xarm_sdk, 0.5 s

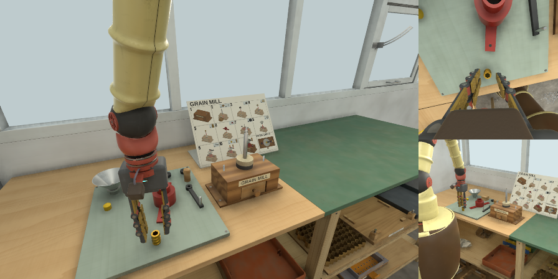R 588 21 51, -1 -1 -100, -54 -84 1, 40. Base. Camera 231 163 428, 68 -63 -38, -69 -73 -2
arm.set_servo_cartesian([588.0, 20.5, 51.3, 179.3, 0.5, -32.6])
arm.set_gripper_position(260)
base.move(0.0, 0.0, 0.0)

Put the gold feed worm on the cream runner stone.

arm.set_servo_cartesian([588.9, 20.6, 28.8, 179.6, 0.5, -32.7])
